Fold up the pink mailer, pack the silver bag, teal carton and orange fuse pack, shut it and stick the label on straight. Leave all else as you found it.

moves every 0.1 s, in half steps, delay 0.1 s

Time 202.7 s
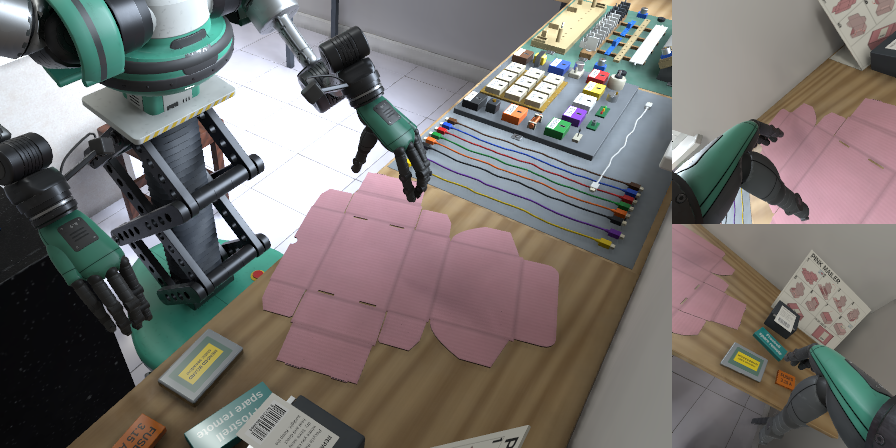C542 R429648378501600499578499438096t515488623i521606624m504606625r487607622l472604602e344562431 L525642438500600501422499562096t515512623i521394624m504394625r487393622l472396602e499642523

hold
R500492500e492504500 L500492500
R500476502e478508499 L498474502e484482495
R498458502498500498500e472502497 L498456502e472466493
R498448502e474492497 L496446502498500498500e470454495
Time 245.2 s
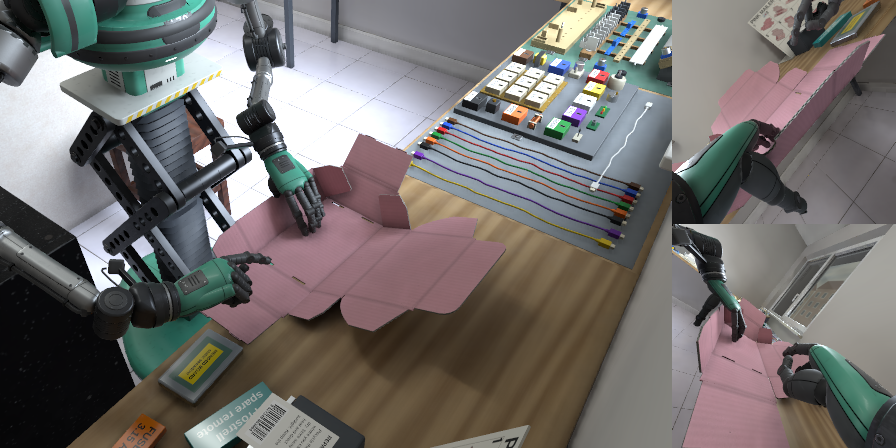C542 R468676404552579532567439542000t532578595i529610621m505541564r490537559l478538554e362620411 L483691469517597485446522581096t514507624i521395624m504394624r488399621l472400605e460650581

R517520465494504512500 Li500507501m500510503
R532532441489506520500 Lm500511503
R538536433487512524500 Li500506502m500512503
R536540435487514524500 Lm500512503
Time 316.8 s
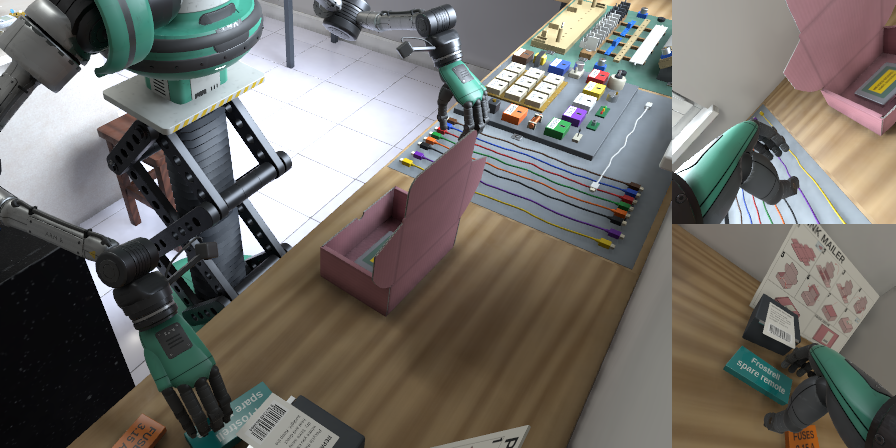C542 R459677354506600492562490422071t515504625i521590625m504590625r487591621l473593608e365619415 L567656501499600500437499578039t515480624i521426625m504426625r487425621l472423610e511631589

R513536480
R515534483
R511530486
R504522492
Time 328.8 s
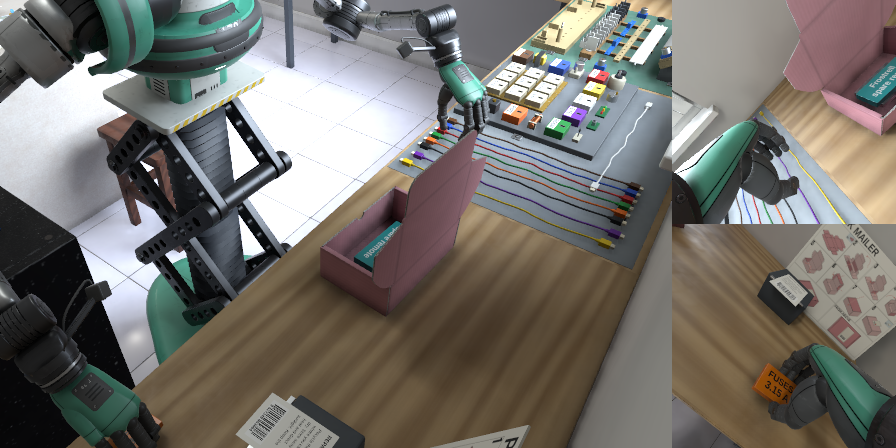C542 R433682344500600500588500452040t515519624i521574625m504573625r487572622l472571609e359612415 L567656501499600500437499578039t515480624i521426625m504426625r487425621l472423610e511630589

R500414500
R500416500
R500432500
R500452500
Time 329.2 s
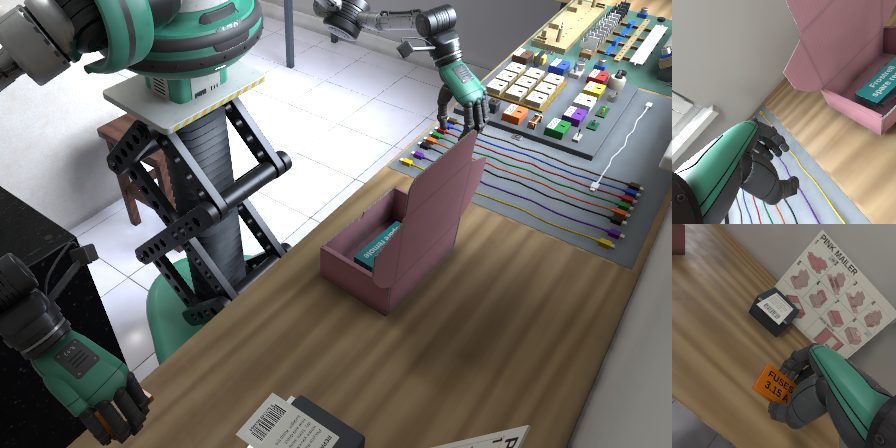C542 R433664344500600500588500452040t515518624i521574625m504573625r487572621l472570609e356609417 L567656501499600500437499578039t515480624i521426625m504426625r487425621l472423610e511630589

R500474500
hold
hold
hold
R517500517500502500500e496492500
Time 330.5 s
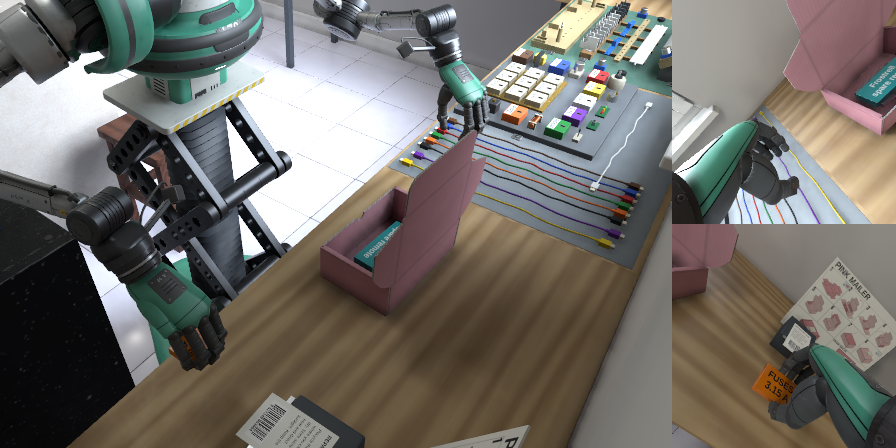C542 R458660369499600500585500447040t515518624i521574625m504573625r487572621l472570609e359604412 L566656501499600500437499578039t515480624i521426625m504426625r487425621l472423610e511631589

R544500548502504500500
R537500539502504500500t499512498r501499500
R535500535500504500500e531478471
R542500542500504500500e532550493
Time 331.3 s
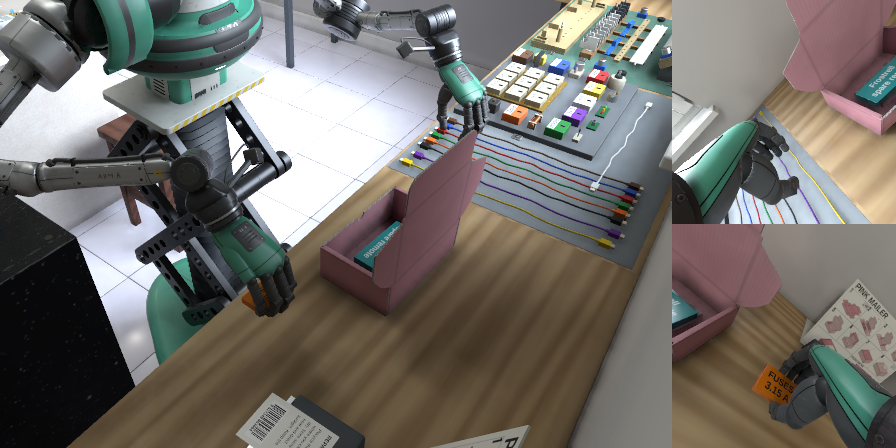C542 R481660393500600500581500441040t515519624i521574625m504574625r488573622l472570609e376614404 L566656501499600500437499578039t515480624i521426625m504426625r487425621l472423610e511631589

R583498581500504500500
R583498581498506498500
R583498581498506498500
R581498583
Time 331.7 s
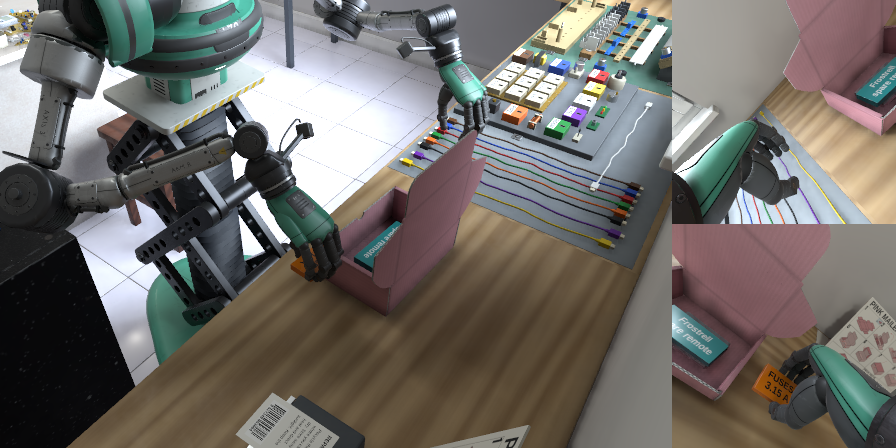C542 R497660408500600500579500439040t515519624i521574625m504574625r488573622l472570609e398632409 L567656501499600500437499578039t515480624i521426625m504426625r487425621l472423610e511630589

R581500581e605526534
R581502581e601516538
R581506579e596512544
R576524569e576508545
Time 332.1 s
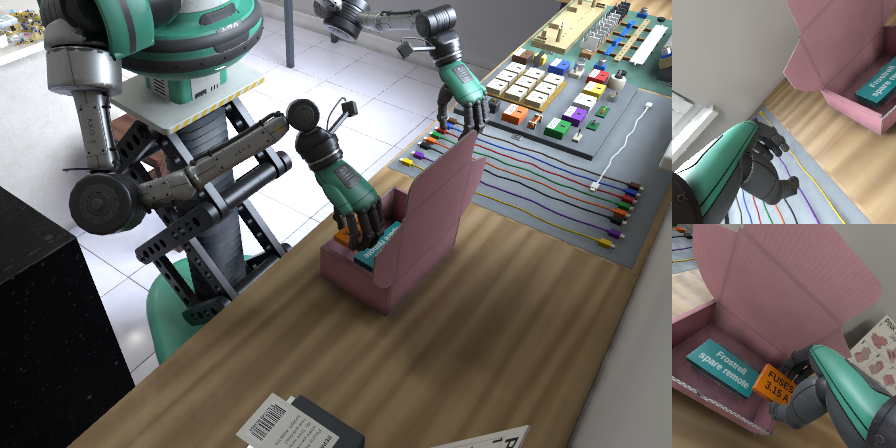C542 R516661428500600500578500437040t515519624i521574625m504574625r488573622l472570609e420638417 L567656501499600500437499578039t515480624i521426625m504426625r487425621l472423610e511631589

R560558546e547510540
R539578523e519512529
R520576507e499512518
R506552496t500506500i500497500m500498500r500499500e494508508
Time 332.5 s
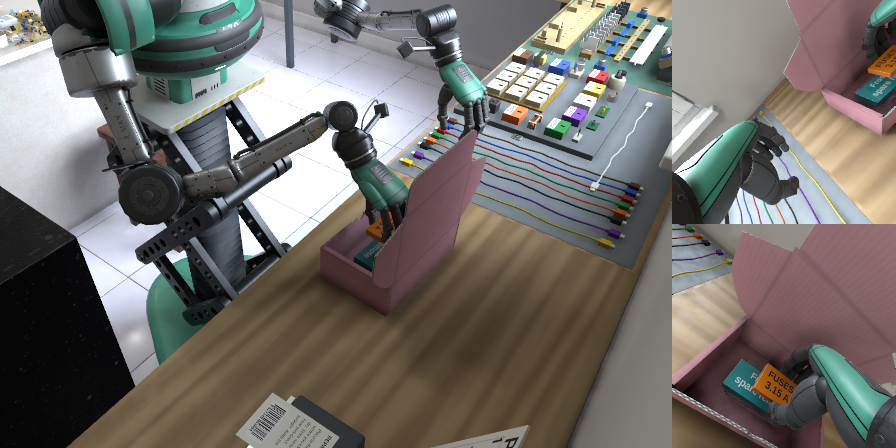C542 R530671439499600500578500437040t515519624i521574625m504574625r488573622l472570609e432640426 L567656501499600500437499578039t515480624i521426625m504426625r487425621l472423610e511631589

R500524496t500501500i500499500m500499500r500499500
R498508498500502500500t500499500i500501500m500501500r500501500l500501500
Rt500499500i500502500m500502500r500502500l500502500
Rt500499500i500503500m500503500r500503500l500503500
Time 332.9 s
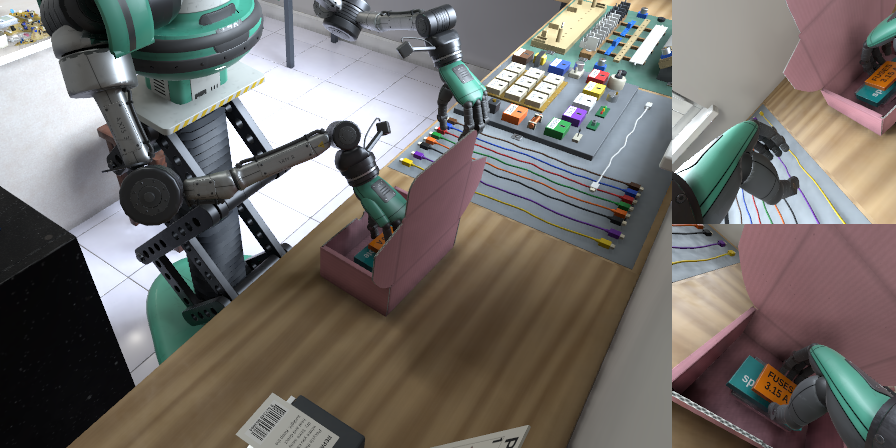C542 R531678439500600500578500437043t515517625i521575626m504574625r488573622l472570609e431642427 L566656501499600500437499578039t515480624i521426625m504426625r487425621l472423610e511631589

Rt500498500i500503500m500503500r500503500l500504500
Rt500494500i500507500m500507500r500509500l500509500
Rl500512500
Rt500496500l500509500
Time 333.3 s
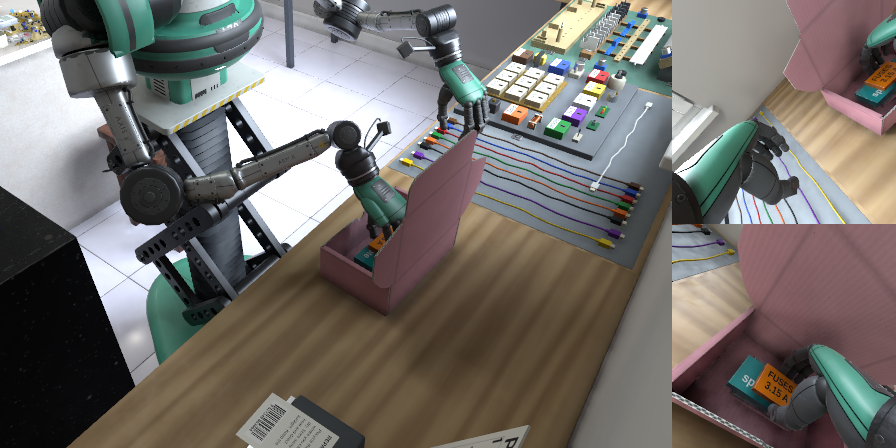C542 R530678439500600500578500437049t515514624i521579626m504578625r488578622l473575609e431642427 L567656501499600500437499578039t515480624i521426625m504426625r487425621l472423610e511631589

Rl500505500
Rl500502500
hold
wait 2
R496448500 L507494484494498508500r500503500l500503500
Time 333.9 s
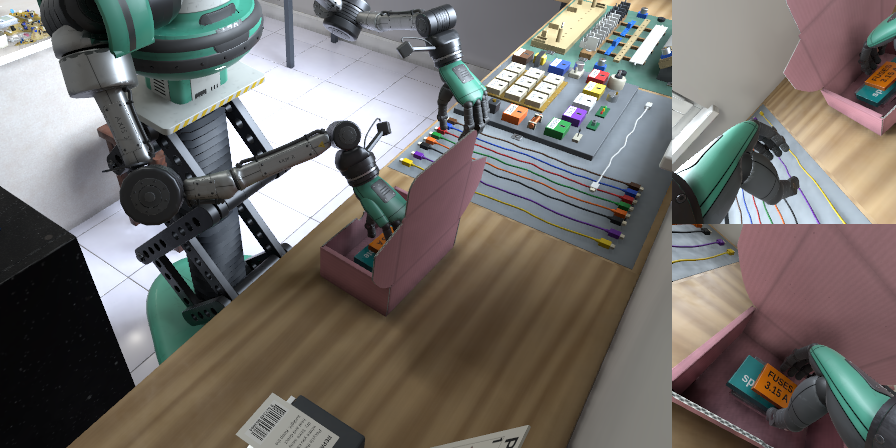C542 R530678439500600500578500437057t515510624i521583626m504582625r488584622l472586609e431642427 L567656501499600500437499578039t515480624i521426625m504426625r487425621l472423610e511631589

R490402496502500498500 L513488466485494515500t500494500i500502500m500502500
R471396473504500496500 L520482447475490525500t500499500i500501500r500502500l500501500
R450422446508500494500 L526478435469488531500t500496500i500502500l500501500
R433450423512500490500e420488449 L529474425465488533500t500489498i500506499m500504499
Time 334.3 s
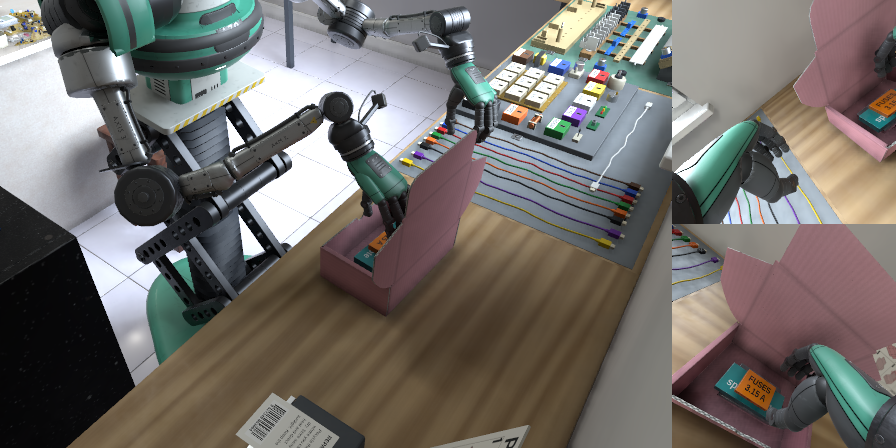C542 R526661435502600502577500437057t515510624i521583626m504582625r488584622l472586609e431640424 L570653492485598486433500574035t515477624i521427625m504427625r487427621l472425610e514633583

R423474411514500489500e396484448 L527474423465488533500t500499500i500500501m500501500
R419484407514500489500 L527476425465486533500t500503500i500499500
R421488407514498489500 L527478429467486533500
R421488407514498489500 L522482443473490527500t500504501
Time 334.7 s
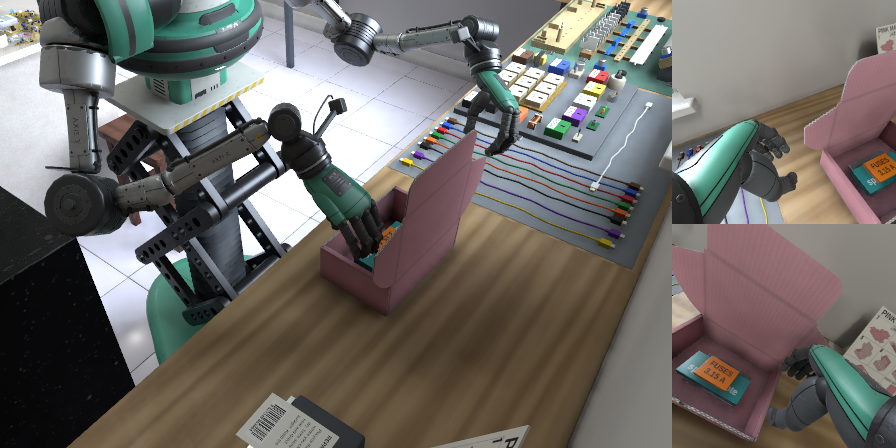C542 R511655417511599512577499437057t515510624i521583626m504582625r488584622l472586609e410637413 L575648475465585460426501567032t515476624i521428625m504429625r487427621l472426610e518636568

R429488411516500489500t500503500i500498500m500497500r500497500l500497500 L516486459479492519500
R462486435516500489500t500509500i500492500m500492500r500492500l500491500 L509492478
R502484458517500487500t500501500i500499500m500499500r500494500l500494500 L502498494496498502500
R529480463523500483500t501506500i500497500m500499500r500495500l500495500
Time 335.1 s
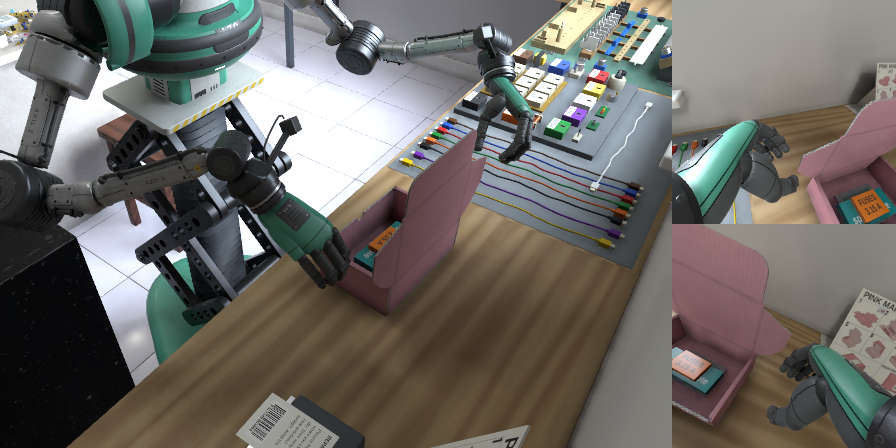C542 R500652401519595523578500437048t515515625i521579626m504578625r488579622l473580609e390629409 L578645467458575449423500564035t515478625i521428625m504429625r487427621l472426610e519637559

R540476455529500477500t500501500i500497500m500498500
R542472448531502473500t500504500i500495500m500495500r500495500l500496500
R540474449531502473500t500504500i500494500
R534478459525500479500t500505500m500496500
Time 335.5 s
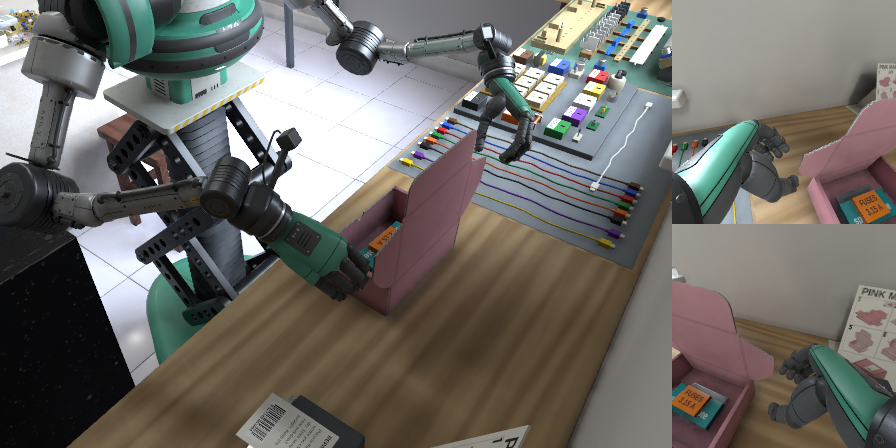C542 R509647392535584542578500437043t515517625i521575626m504575625r488574622l473576609e394630409 L578645467458574448423500564035t515478625i521428625m504429625r487427621l472426610e519637559

R523484471519500485500t500504499i500497499m500499500
R513490486t500501500i500499500m500498500
R504496496t500503500i500498500
Rt500506499i500496500
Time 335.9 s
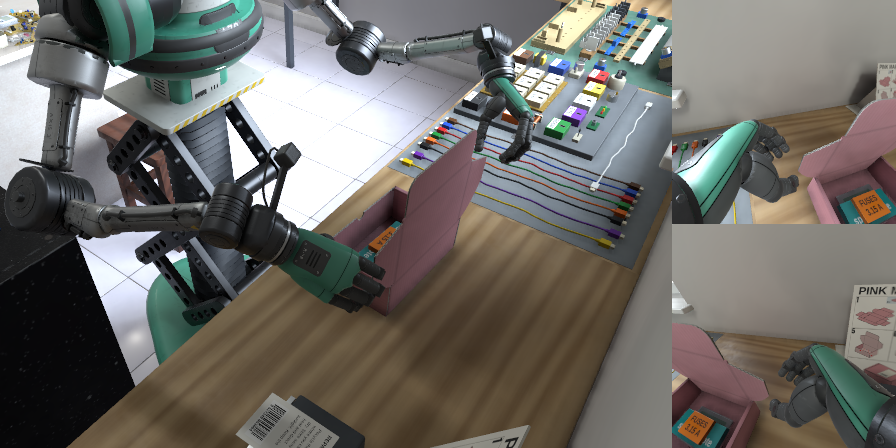C542 R514643387542575552578500437036t515522624i521572625m504573625r488572622l473575609e399632409 L578645467458574448423500563035t515478625i521428625m504429625r487427621l472426610e519637559

Rt500501500i500500499
R502500504t500498500i500501500 L498498496
R515500519502504498500 L485498481500496502500
R531500537502508498500t500502500i500498500m500497500r499497500l500497500 L469498465500492502500t500496500i500501501m500503500r500503500l500502500
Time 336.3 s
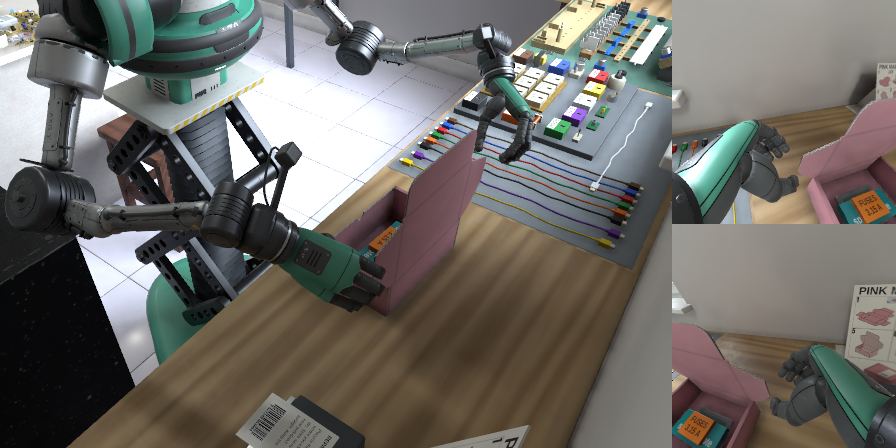C542 R514643387542575551577500437034t515523624i521571625m504572625r488572622l473575609e399632409 L577645466458574448423500563035t515478625i521428625m504429625r487427621l472426610e519637559

R536500545500510500500t500504500i500495500m500495500r499495500l500495500 L462498459500490500500t500494500i500503501m500505500r500505500l500504500
R536498545498510500500m500493500r500494500l500495500 L462496459500492500500i500506500r500507500l500506500
R531500537500508500500t500504500i500496500r500494500l500495500 L469496465500492500500t500495500i500506500m500505500
R523498527500506500500t500503500i500495500m500495500r500495500l500495500 L477498473t500495500i500507500m500505500r500505500l500505500
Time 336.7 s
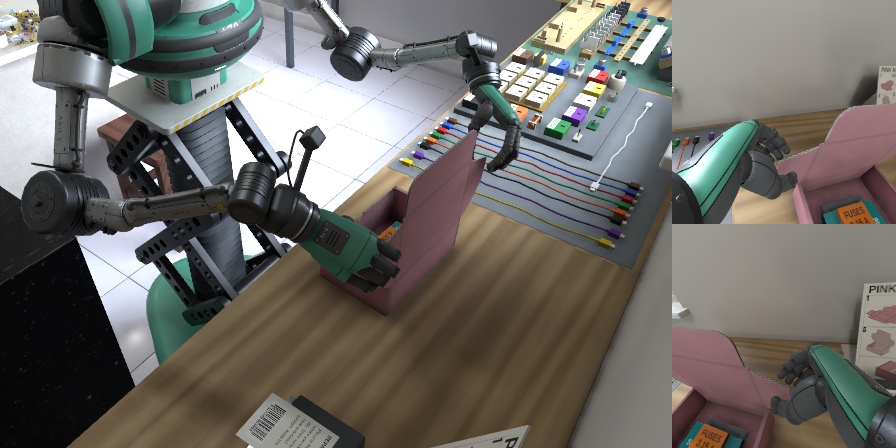C542 R522644397546574548573500431026t515526624i521567625m504566625r487567622l473570609e403635411 L570644457461574446419500558025t515473625i521432626m504433625r487433621l472430610e516640556

R512498512t500503500m500496500l500495500 L488500488500498500500i500505500r500504500l500505500
Rt500504500i500496500 Lt500495499i500503499m500501500
Rt500501500i500499500m501500500 Lt500499500i500502500m500501500
Rt500507498i500497499m500498499r500494500l500495500 L500498500t500498500i500503500m500503500r500502500l500503500
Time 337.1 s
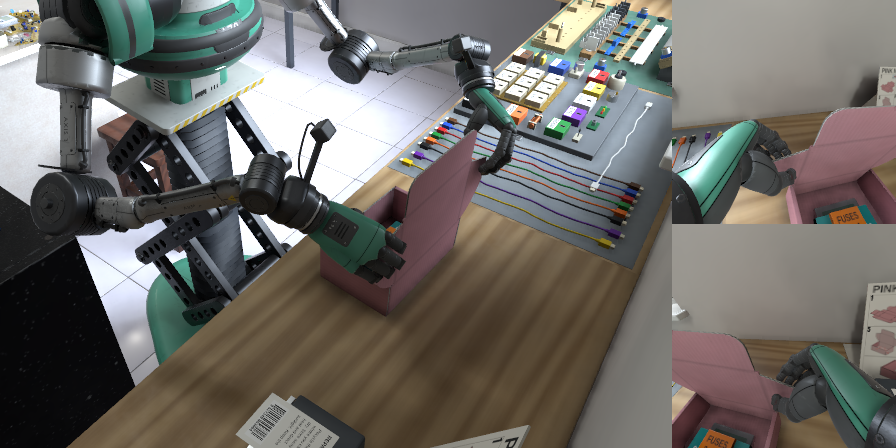C542 R524643399547574548571500430017t515530624i521562625m504562625r487563622l473565609e406636413 L568644455462574445418500557015t515468624i521438625m504437625r487438621l472435610e515641555

Rt500503500i500496500m500495500 Lt499497500i500504500m500505500r500505500l500506500
Rt500503500m500496500r500494500l500495500 Lt500495500i500506500m500505500l500506500
Rt500501501i500497500m500496500r500494500l500495500 Lt500495500i500505500m500505500r500505500l500506500
R500500502t500503500i500496500m500495500r500494500l500495500 Lt500496500i500505500m500505500r500505500l500506500
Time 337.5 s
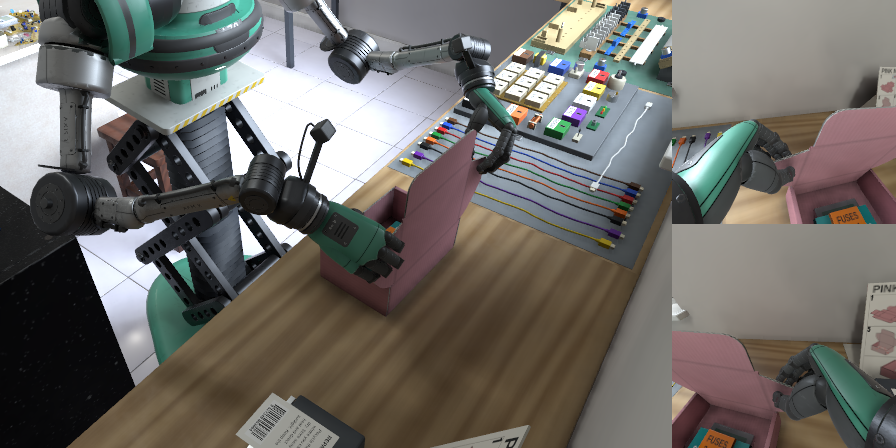C542 R524644399547574548572500430010t515534624i521559625m504558625r487557622l473559609e406636413 L568644455462574445418500557007t515464624i521442626m504442625r487442622l472441610e515641555

Rt500503500i500496500l500495500 Lt500496500i500506500m500505500r500505500l500505500
Rt500504500i500496500m500496500r500498499l500496500 Lt500495500i500505500m500505500r500505500
Rt500504500i500495500m500496500 Lt500495498i500502499m500501499r500501499l500503499
Rt500502500i500499500m500499500r501498499l500497500 Lt501487495i500504497m500502498r501502499
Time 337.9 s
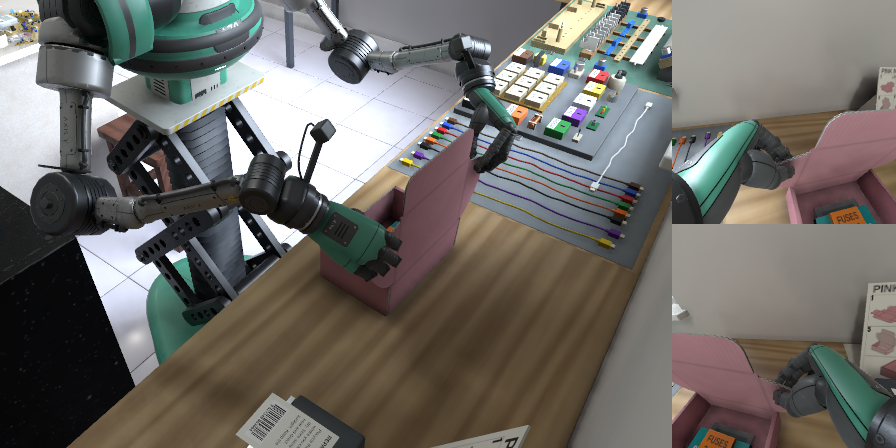C542 R524644399547574548572500430003t515536624i521555625m504554625r487553622l473554609e406636413 L568644455462574445418500557001t515462625i521447626m504446626r487446622l472446610e515641555

Rt501509497i500496498m500498499 Lt502480491i499508495m500503497r501503499
Rt502516493i499493496m501497497r501497499 Li499509496r501503499
Rt502518492i499492496m501496497 Li499510496m500506497l500501500
Rt501517493i499491496m501494497r500497499l500499500 Lr500504498
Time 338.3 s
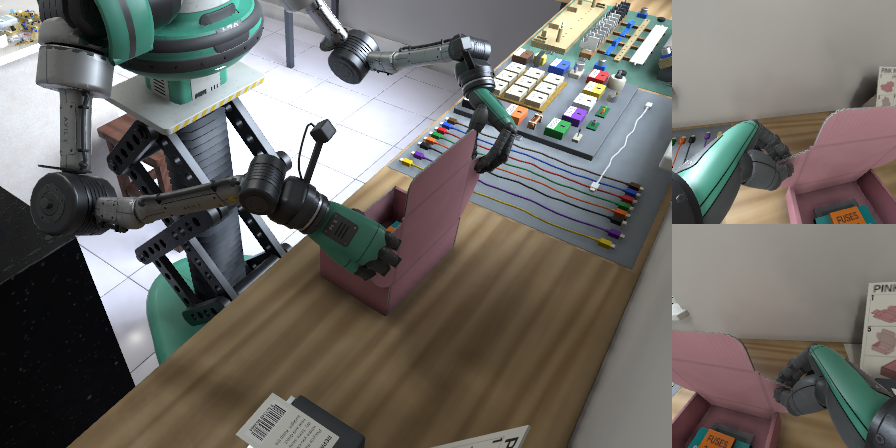C542 R524644399547574548572500430000t516539624i521553625m504553625r488552622l473551609e406636413 L568644455462574445418500557000t515459624i521447625m504446625r488446622l472449609e515641555

Rm500494498 Li499511496r500503499
Rt501516494l500499500
Rr501497498
Rr501496498
hold
Rr500498499
R498498498
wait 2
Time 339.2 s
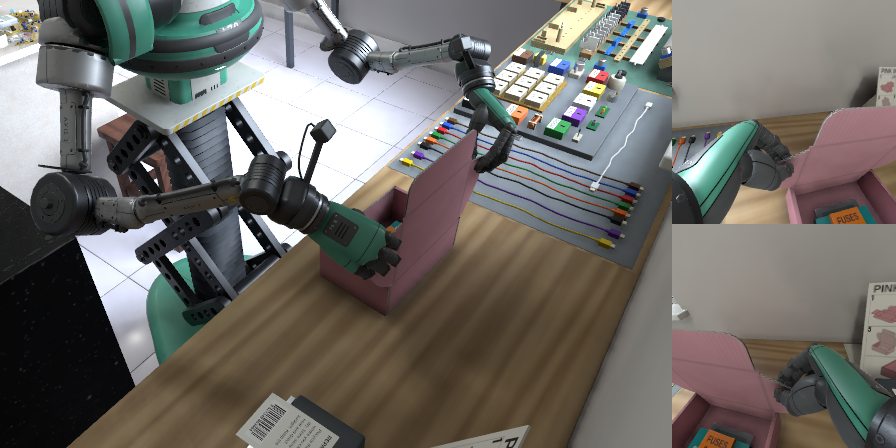C542 R524644399547574548572500430000t516539623i521552624m504552625r487552621l473550609e406636413 L568644455462574445418500557000t515460624i520447625m504447625r487447622l473449609e515641555

hold
R494498504500508500500 L494500506500490500500
R488498510500518500500 L488500510500482500500
R481500517500528500500 L481502515500472500500
R479500521500534500500 L477502517500466500500
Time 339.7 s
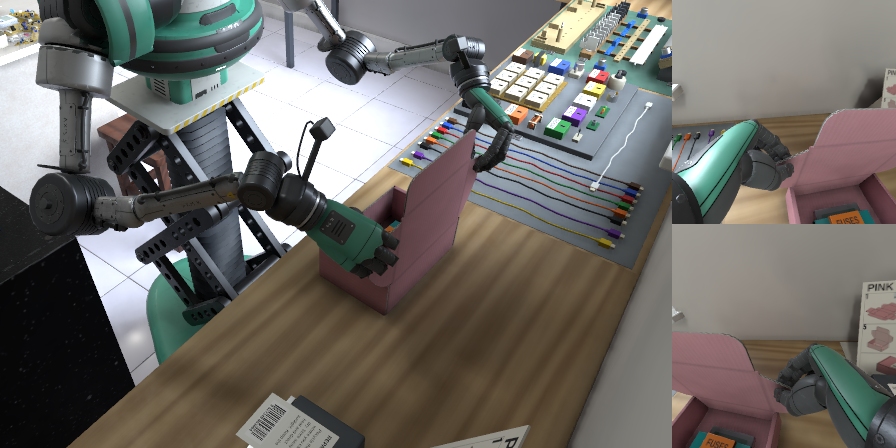C542 R523644400550574545567500426000t515539623i521552624m504552625r487552622l473550609e404637414 L567644455465574443414500552000t515460624i520447625m504447625r487446622l473449609e513642556

R479500523500538498500 L473504517500462500500
R483502521500540498500i499493498r501496498 L473504515498460500500t501482493i500509496m501505498r501504498
R487502524498538496500 L473504513496460498500
R489504526498538496500 L474506509496462498500
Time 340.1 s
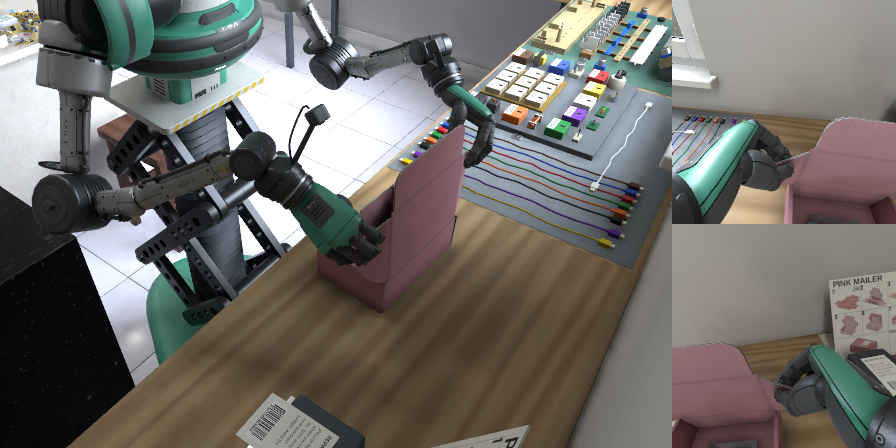C542 R519644404560574529545499411000t515539624i521551624m504553625r487554622l473550609e401643422 L562644458482574435404501527000t515460624i520448625m504446625r487445622l473449609e503648559

R491504530498538494500 L470508505496462498500
R495506534498538494500 L466508501494462498500e438518486
R501506538500538496500 L462508495496462500500e460510493
R507506540500538496500 L460510489496462500500e480504491
